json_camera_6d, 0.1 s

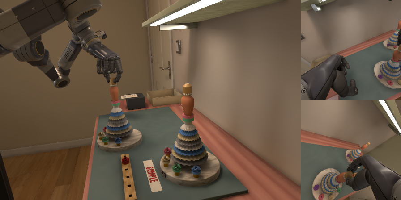R -145 -81 812, 7 96 27, 89 6 -46, 17, tips 14 30 124, 24 62 126, 7 63 125, -10 43 56, -22 41 51. L -199 -123 1023, 13 99 -7, -98 12 -16, 22, tips 17 -21 107, 17 -72 108, 6 -44 74, -10 -40 66, -21 -39 60. Base. Camera 1245, -7 -96 -27
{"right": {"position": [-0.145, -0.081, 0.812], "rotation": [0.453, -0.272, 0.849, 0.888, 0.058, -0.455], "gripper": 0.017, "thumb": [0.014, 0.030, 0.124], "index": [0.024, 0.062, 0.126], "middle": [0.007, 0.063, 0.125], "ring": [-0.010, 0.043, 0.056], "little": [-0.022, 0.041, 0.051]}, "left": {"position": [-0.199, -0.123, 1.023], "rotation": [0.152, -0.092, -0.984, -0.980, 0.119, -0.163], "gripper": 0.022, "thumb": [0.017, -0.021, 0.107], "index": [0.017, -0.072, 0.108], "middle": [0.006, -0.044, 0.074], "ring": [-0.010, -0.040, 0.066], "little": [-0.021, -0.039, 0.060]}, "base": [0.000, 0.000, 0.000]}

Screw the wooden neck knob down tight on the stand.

{"right": {"position": [-0.146, -0.083, 0.811], "rotation": [0.445, -0.271, 0.853, 0.892, 0.056, -0.448], "gripper": 0.003, "thumb": [0.015, 0.034, 0.123], "index": [0.024, 0.060, 0.125], "middle": [0.007, 0.061, 0.124], "ring": [-0.011, 0.042, 0.056], "little": [-0.021, 0.041, 0.051]}, "left": {"position": [-0.200, -0.123, 1.023], "rotation": [0.152, -0.091, -0.984, -0.980, 0.119, -0.162], "gripper": 0.022, "thumb": [0.016, -0.021, 0.107], "index": [0.016, -0.073, 0.108], "middle": [0.006, -0.044, 0.074], "ring": [-0.010, -0.040, 0.066], "little": [-0.021, -0.039, 0.060]}, "base": [0.000, 0.000, 0.000]}
